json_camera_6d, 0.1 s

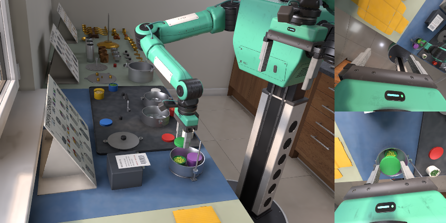R 58 108 1137, -9 88 46, -35 -46 81, 58. L 272 -85 706, -11 88 46, -59 -43 68, 110. Base. Camera 1504, 10 -88 -46
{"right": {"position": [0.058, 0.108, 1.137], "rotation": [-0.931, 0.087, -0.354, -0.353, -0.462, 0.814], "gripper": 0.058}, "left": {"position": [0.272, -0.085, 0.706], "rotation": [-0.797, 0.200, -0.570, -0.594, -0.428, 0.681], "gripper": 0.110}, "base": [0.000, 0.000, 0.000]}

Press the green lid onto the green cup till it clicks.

{"right": {"position": [0.053, 0.146, 1.158], "rotation": [-0.931, 0.084, -0.356, -0.354, -0.457, 0.816], "gripper": 0.048}, "left": {"position": [0.271, -0.086, 0.707], "rotation": [-0.797, 0.200, -0.570, -0.594, -0.426, 0.682], "gripper": 0.110}, "base": [0.000, 0.000, 0.000]}
